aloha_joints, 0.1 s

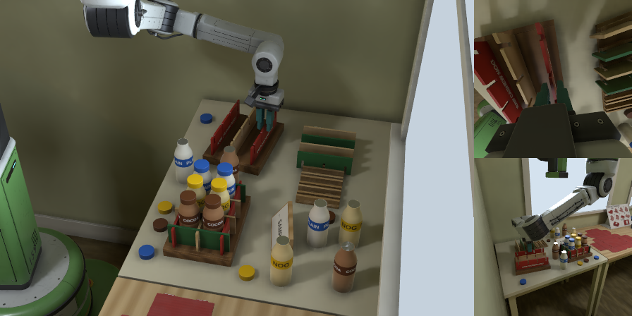R joints -86 64 104 95 -63 -80 -83, 691 213 894, 0 0 -100, 93 -37 0, 18. Torso joints 562. Base. Camera 627 -1355 2029, -1 78 -63, 100 1 0
[-1.502, 1.116, 1.811, 1.663, -1.092, -1.401, -1.456, 0.19, 0.562, 0.000, 0.000, 0.000]

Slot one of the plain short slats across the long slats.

[-1.486, 1.165, 1.767, 1.662, -1.147, -1.431, -1.359, 0.19, 0.562, 0.000, 0.000, 0.000]
